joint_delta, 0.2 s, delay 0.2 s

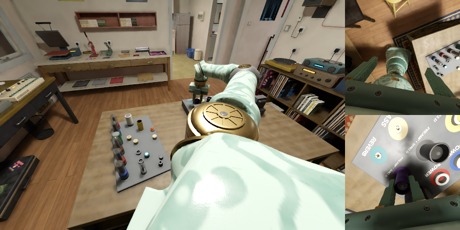R joints 96 109 -105 61 -111 93 17, 136 -769 104, 0 0 -100, -100 5 0, 30. L joints 136 10 -104 86 164 -107 104, 409 13 377, 0 0 -100, 0 -100 0, 110. Torso joints 376. Base. Head -72 39. Camera 74 -73 545, 24 -74 -62, -95 -31 0

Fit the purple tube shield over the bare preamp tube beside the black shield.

R499500502500499500500514 L500500500501499501500500 B500500500
